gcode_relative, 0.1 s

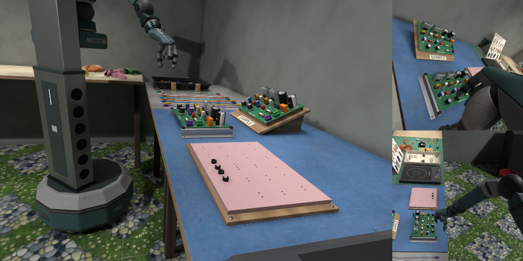R -24 -631 989, 2 -5 -100, -20 -98 4, 40, tips 15 9 124, 15 85 125, 6 44 74. Base. Camera -781 -1202 1044, 83 45 -33, 50 -86 8

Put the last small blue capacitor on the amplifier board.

M2
